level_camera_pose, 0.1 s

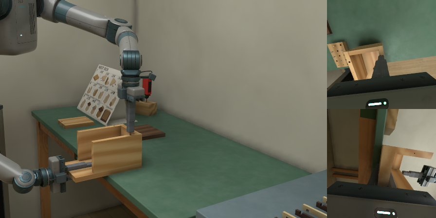R -249 590 1393, 85 0 53, 0 -100 0, 18. L -111 437 1406, 0 100 1, 54 0 -84, 0. Base. Camera 599, 1 25 97, 100 -3 0
R438648598585500553500400500018 L472609602500600501554500416000 B500500500

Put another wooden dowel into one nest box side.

R438647598585498553498400499000 L470602609501600500554500416000
